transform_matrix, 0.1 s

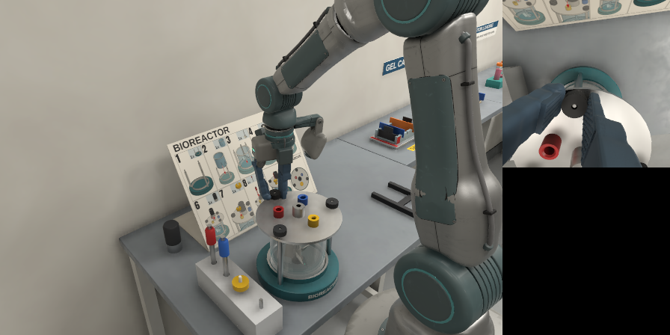R 453 -56 185, 0 0 -100, -43 -90 1, 26. Base. Camera -100 491 698, 67 -56 -49, -66 -75 -4
matrix: 0.902 -0.432 -0.004 0.453 -0.432 -0.902 -0.004 -0.056 -0.002 0.006 -1.000 0.185; gripper: 0.026
base: 0.000 0.000 0.000

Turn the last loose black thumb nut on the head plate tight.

matrix: 0.845 -0.535 -0.002 0.452 -0.535 -0.845 0.004 -0.055 -0.004 -0.003 -1.000 0.186; gripper: 0.000
